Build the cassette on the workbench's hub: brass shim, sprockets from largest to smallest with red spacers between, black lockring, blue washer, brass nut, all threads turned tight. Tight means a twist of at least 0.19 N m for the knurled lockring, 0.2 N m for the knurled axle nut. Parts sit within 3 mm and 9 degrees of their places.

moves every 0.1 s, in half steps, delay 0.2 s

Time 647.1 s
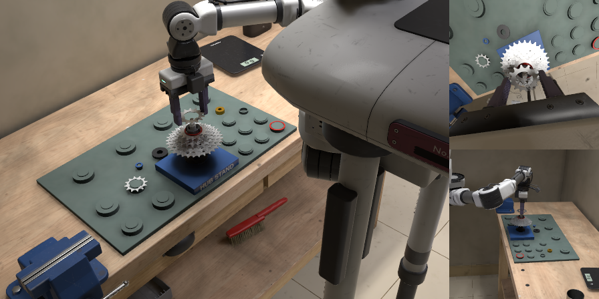C538 R472670500500600500581500558059e560619517

R497508499
hold
R500502500
hold
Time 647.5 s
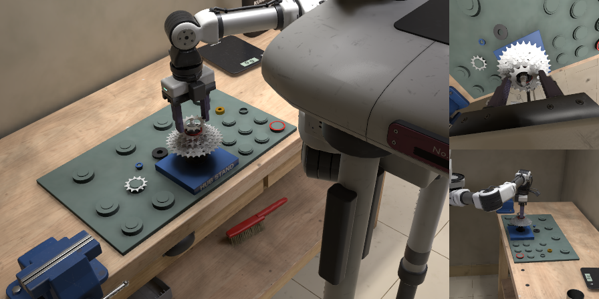C538 R472674500500600500581500558059e560621518

hold
hold
R500502500497500497500
R500506500491500493500
R500508500488498492500
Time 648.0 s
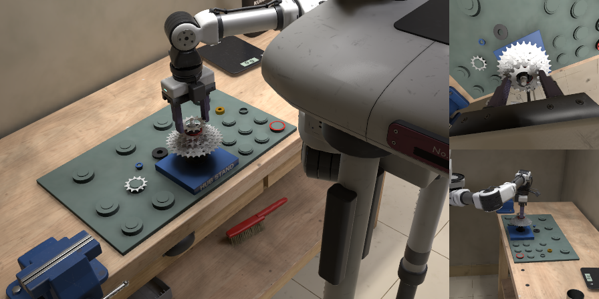C538 R472674500500600500581500558059e560621518

R500510500488498492500
R500508500491500495500
R501506497497500497500
R503502497
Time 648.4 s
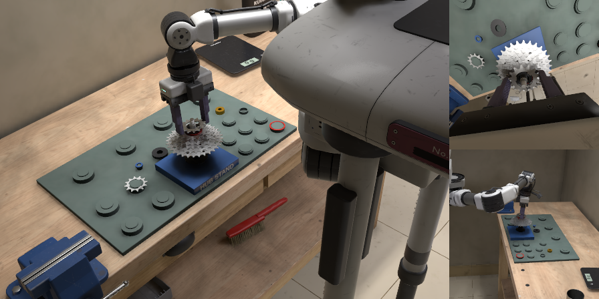C538 R472676500505600493581500559059e558624519

hold
R502502499503500503500
R500504500512500508500
R501502502516500513500
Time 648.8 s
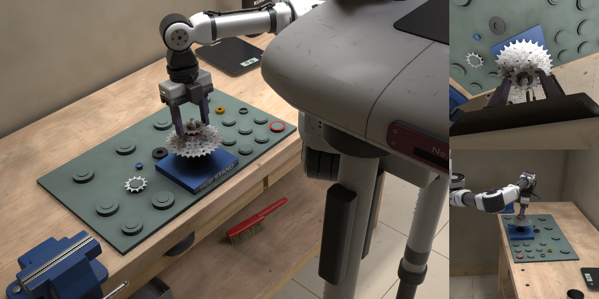C538 R472677500506599491581500559059e557624519

R501500502512500508500
hold
hold
R500500500500500500510
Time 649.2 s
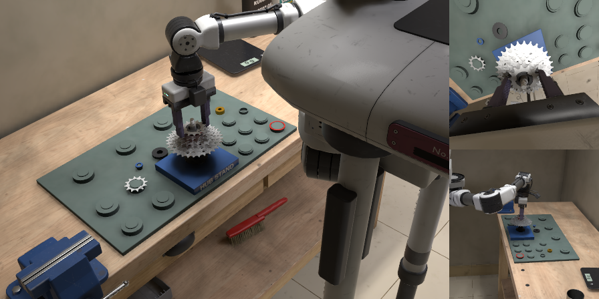C538 R472677500500600500581500559059e560623518

hold
hold
hold
R500496500e501490497
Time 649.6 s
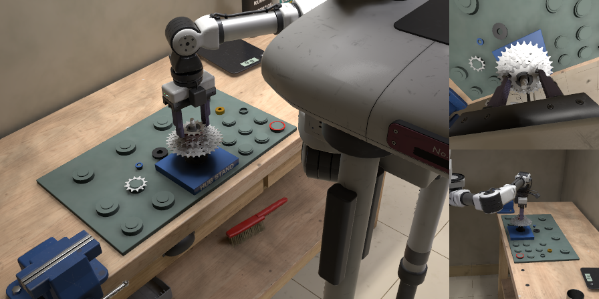C538 R472677500500600500581500559063e560624518

R500476500
R503454503
R513446510
R527454519500500500483
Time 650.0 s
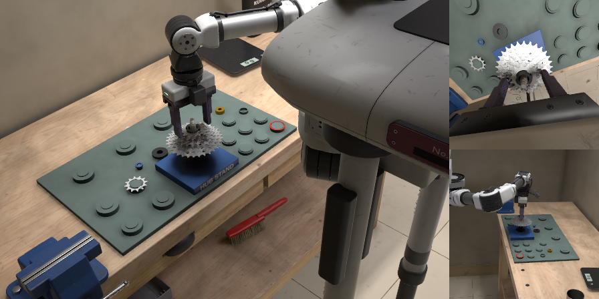C538 R472675500500600500581500559069e560622518

R553476539e556500483
R575498555500498500500e580516478
R587514563500496500500e592530472
R590524565500496500500e586536468
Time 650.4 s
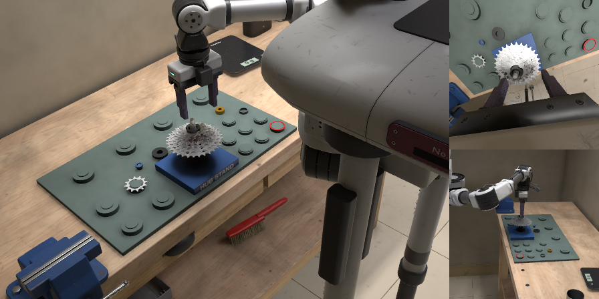C538 R478666505500600500581500559069e567619515

R588534565499496498500e581538466
R587542563502496499500e572538464
R584550561502496499500e569542463
R580556558502496499500e562540461
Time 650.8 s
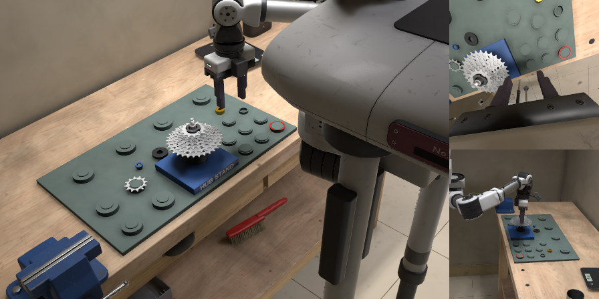C538 R497671518500600499579501561052e586627509

R578560557500496500500
R572562554500496500500
R557564543
R538562528502498499500
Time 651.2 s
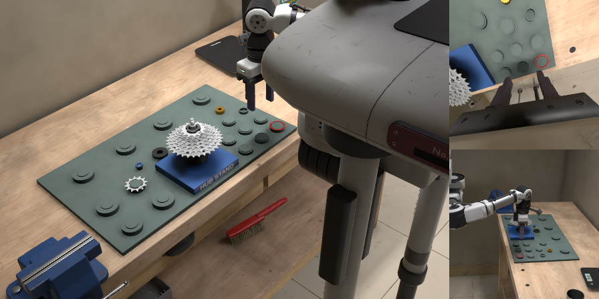C538 R517684532499600500577501564052e601639499

R519546514e510518492
R507530506e504504498
R503516501e500500500
R500508500e500502500
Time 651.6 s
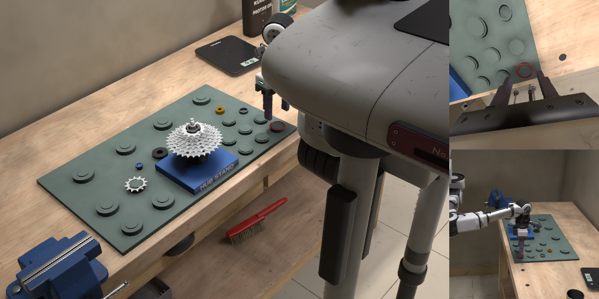C538 R524695537500600500576500565052e604644496

Re498502501
hold
hold
hold
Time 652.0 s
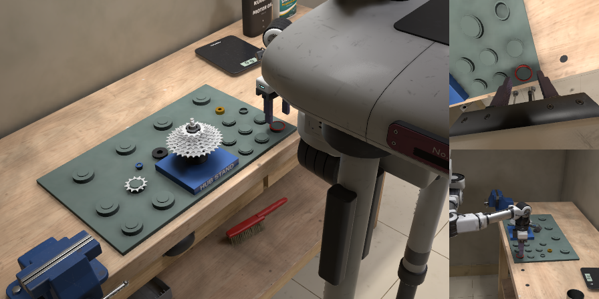C538 R524697537500600500576500565052e604644496

hold
R501516497
R501532497
R499532498
R500522500
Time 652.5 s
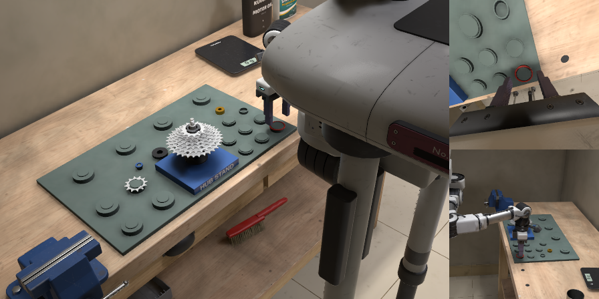C538 R524700537500600500576500565052e604646496

R500514500
R500508500
hold
hold
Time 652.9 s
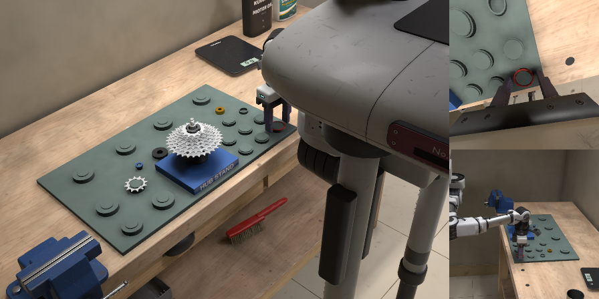C538 R524704537500600500576500565052e604648496

R500500500500500500470
hold
hold
hold
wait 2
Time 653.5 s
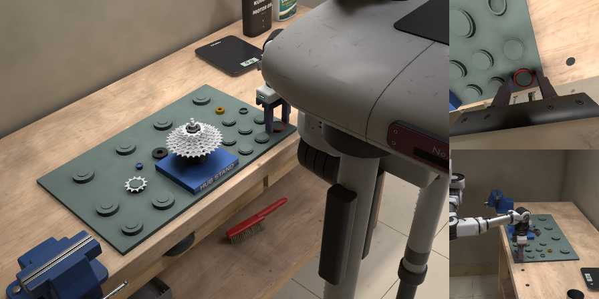C538 R524704537500600500576500565042e604648496

R500496500
R499476498
R494454496
R478430483
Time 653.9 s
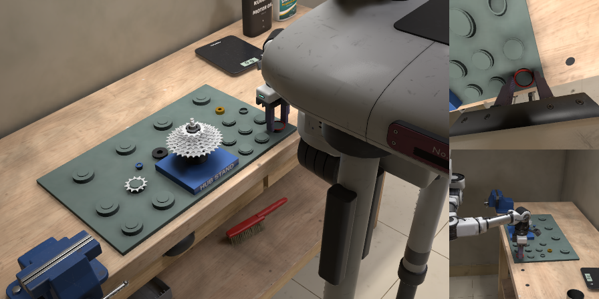C538 R524703537500600500576500565041e604648496

R459416469e478450520
R447410461e466440527
R442410459
R442410459
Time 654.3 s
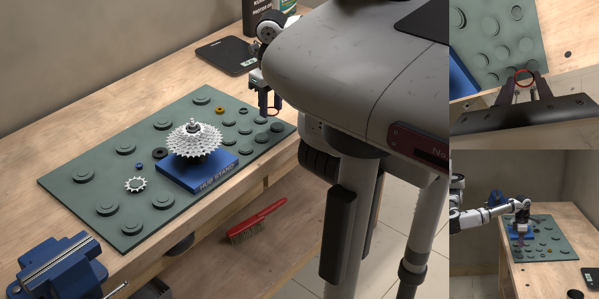C538 R518688532500600501576500565041e602641498

R444412458e452438524
R442410459e455410512
R441410457e449408508
R435418453e443430513
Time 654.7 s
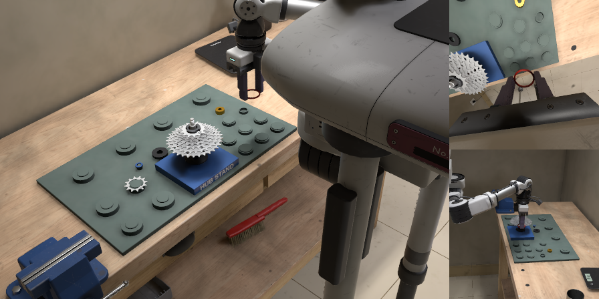C538 R506669524500600501576500565041e593629504

R428434447
R421470444497500499500e424476531
R417508441
R421546444
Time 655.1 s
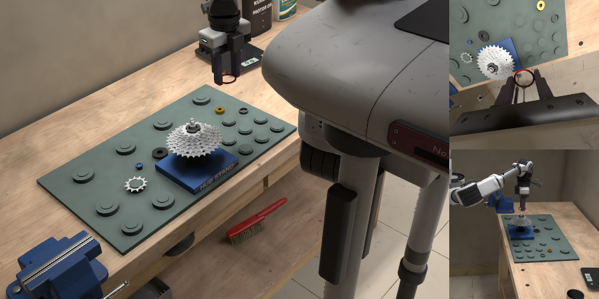C538 R491653513500600501576500565041e581613507

R432568450
R451576464
R468572476e469520515
R486552488
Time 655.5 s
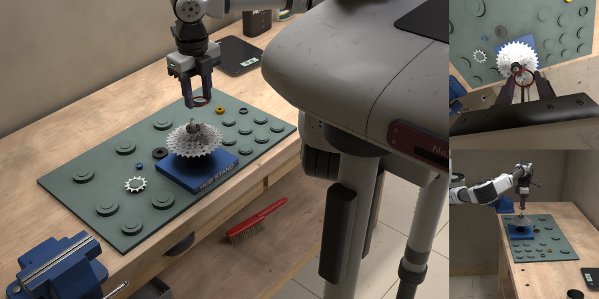C538 R475663502501600500576499565041e565613514

R497530497
R500516500
R500510500
hold
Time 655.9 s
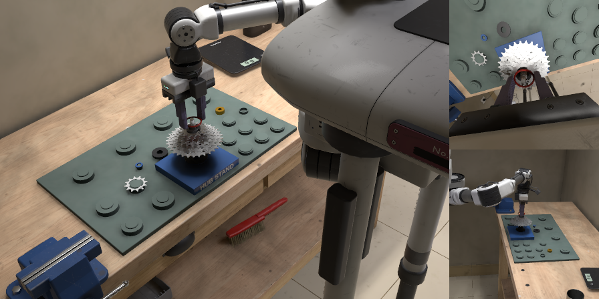C538 R472673500500600500576500565041e561616516

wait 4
R500502500
R498506501
R498508501
R500508500
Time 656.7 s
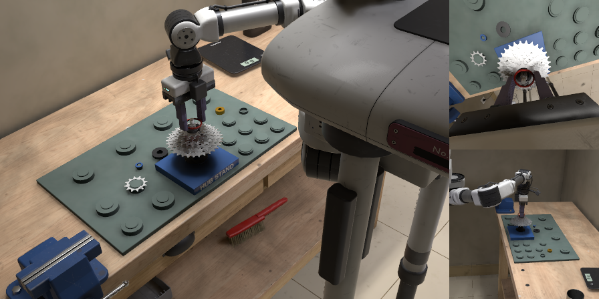C538 R472674500500600500576500565041e561617517

R500506500
R500506500
hold
R500504500
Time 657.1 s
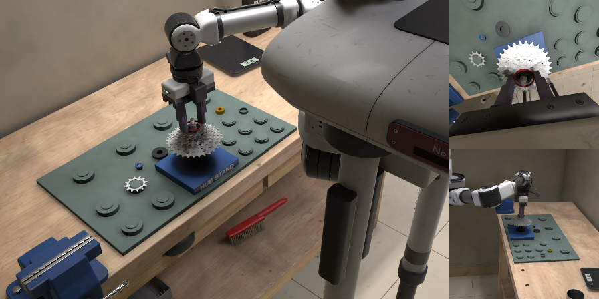C538 R472675500500600500576500565041e561618517

R500504500
hold
R500502500
hold
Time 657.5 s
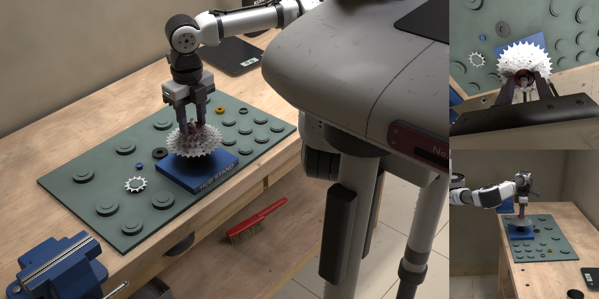C538 R472676500500600500576500565041e561618517

hold
R500500500500500500510
hold
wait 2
R500496500
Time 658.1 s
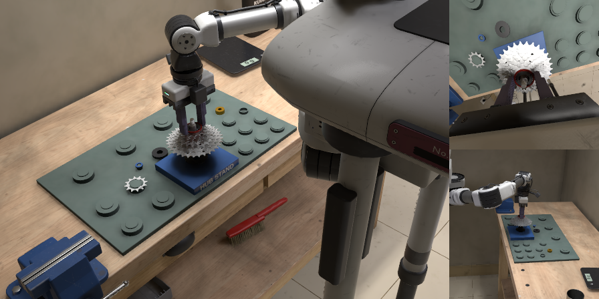C538 R472676500500600500576500565043e560618517

R500480500
R499462498
R492454497e491474493
R482456492500500500514
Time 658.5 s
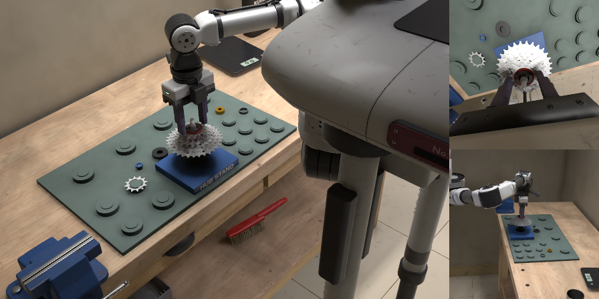C538 R472675500500600500576500565051e560618517

R457478481500502500500
R435504469500506500500
R419526460500506500500e408494508
R416540459500506500500e405498505
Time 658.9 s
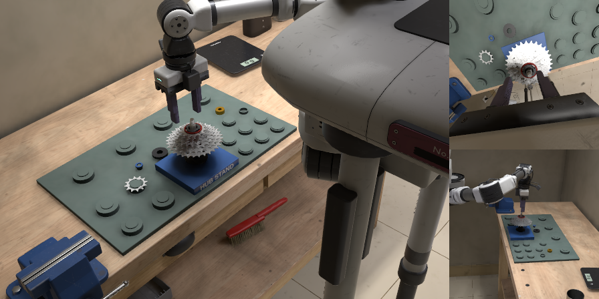C538 R468667498500600500576500565051e556613516

R421552461500506500500
R427564465500506500500
R435576469501506502500
R443580472501504502500
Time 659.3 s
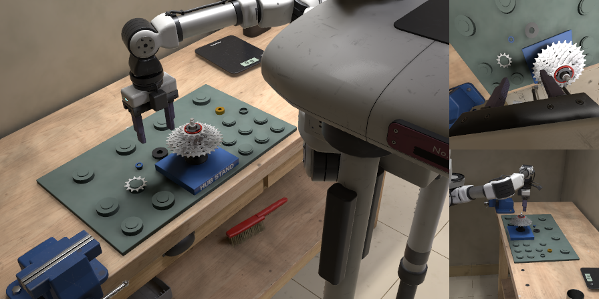C538 R450674490501600500579500561065e536613518

R461572479e450532499
R478560490500502500500e470524500
R492540497e487516501
R497524499
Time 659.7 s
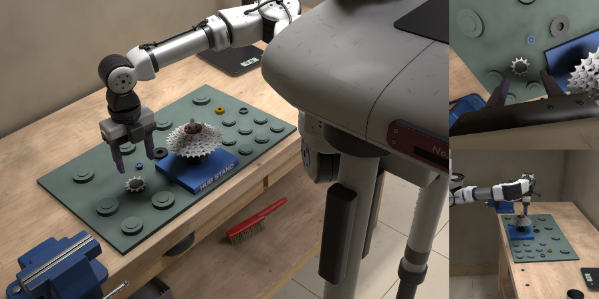C538 R438692484501600500581499559065e520622518

R500512500
R500508500
hold
hold
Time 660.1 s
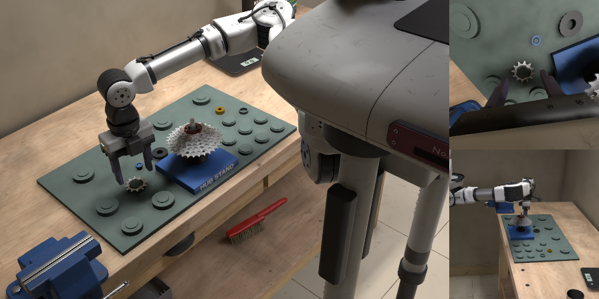C538 R437696484501600500581499558065e519623518

hold
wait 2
R498516501
R498530501
R498530501
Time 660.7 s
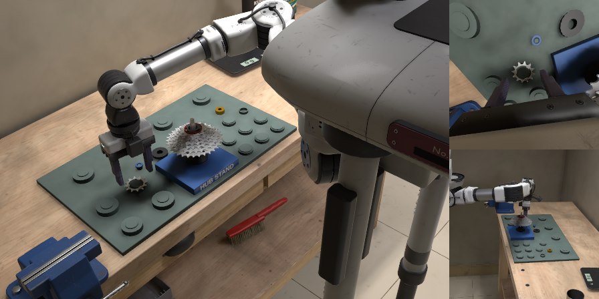C538 R437697484500600500581500558065e519624518

R498520501
R500512500
R500508500
hold
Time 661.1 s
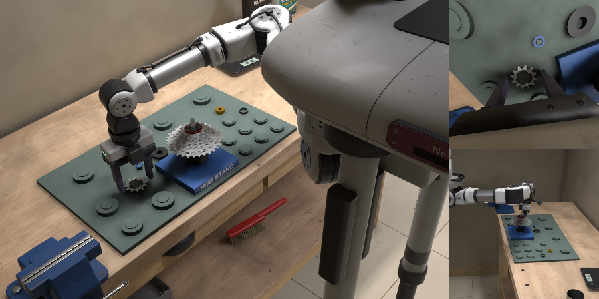C538 R437702484501600500581500558065e518627519

hold
R500500500498500501468
hold
hold
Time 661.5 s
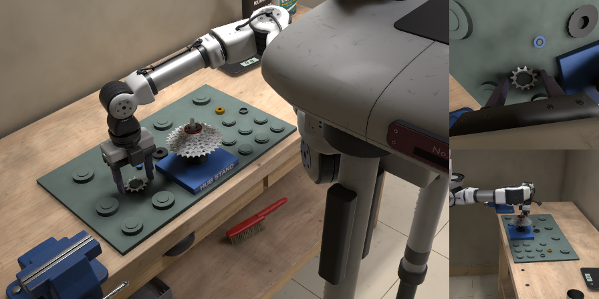C538 R437703484500600500581500558065e518628519

hold
hold
hold
R500496500
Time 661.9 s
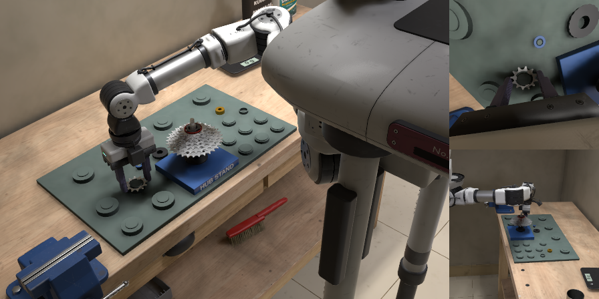C538 R437703484500600499581500558051e518628519

R500478500e504484498
R505456502e509470496
R521432509e530460498
R536414518e549456499
R547408524e562454498
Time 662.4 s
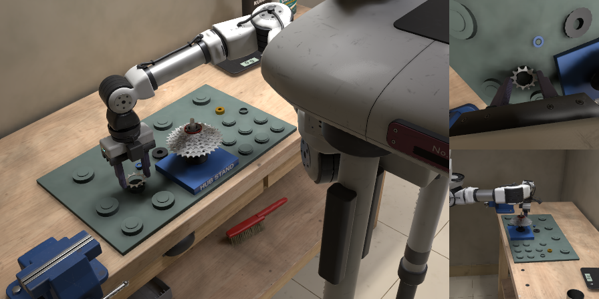C538 R437699484500600499581500558051e519625519

R552408526
R554408525502500499500e563480500
R556412526e562496503
R565428531
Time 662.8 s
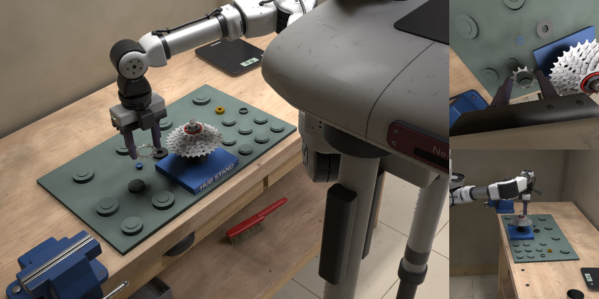C538 R446680489500600500581501558051e531615518

R574446537
R581480538
R578512537
R552536526e559522497
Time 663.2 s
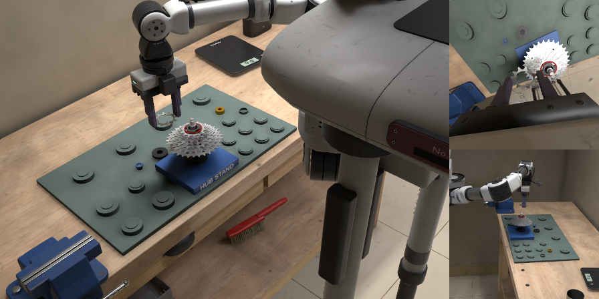C538 R460664495500600500581500558051e547614518

R525546513
R508538503
R503526501
R500514500
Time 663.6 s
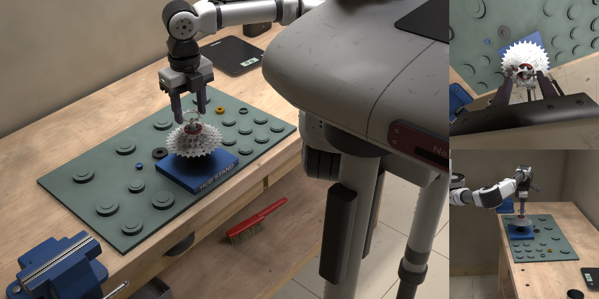C538 R472670500500600500581500558051e560619517

R500508500
hold
hold
R500500500
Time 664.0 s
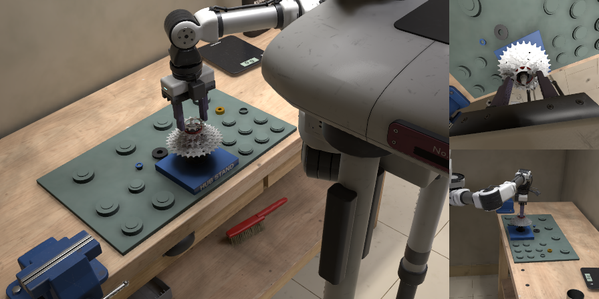C538 R472673500500600500581500558051e560621518

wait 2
R500502500
R500506500500498500500
R499508498
R499508498
R500508500
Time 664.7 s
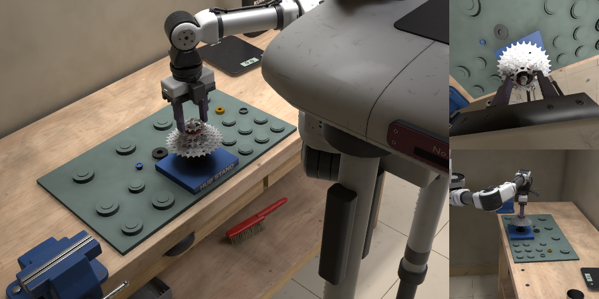C538 R472674500500600500581500559051e560621518

R500506500
R500506500
hold
R500502500
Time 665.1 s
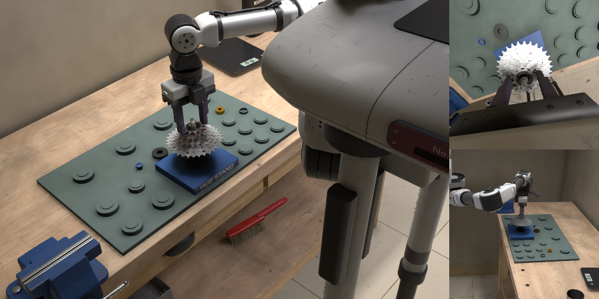C538 R472676500500600500581500559051e560622518

hold
hold
hold
hold
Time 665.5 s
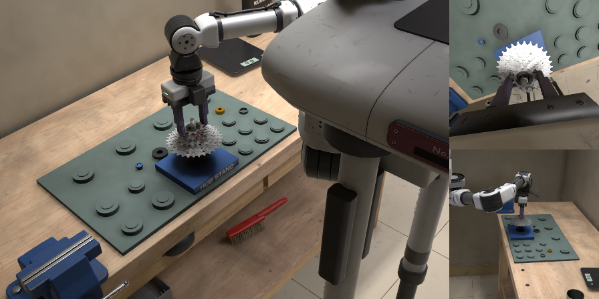C538 R472676500500600500581500559051e560622518

hold
R501500502
hold
R500500500
hold
hold
R500500500500500500510
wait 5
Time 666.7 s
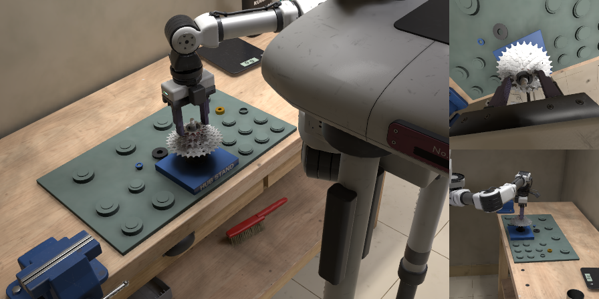C538 R472676500500600500581500559061e560622518

R500490500
R500470500
R494458502
R486458508500498500500e488476496
R468482518500496500492e473488503
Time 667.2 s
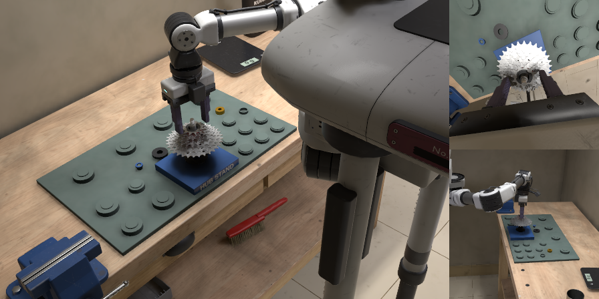C538 R472674500500600500581500559061e560621518

R448514530500496500500e450506510
R429538538500494500500e434520514
R419550545500494500500e428526515
R426564541501494502500e434534512
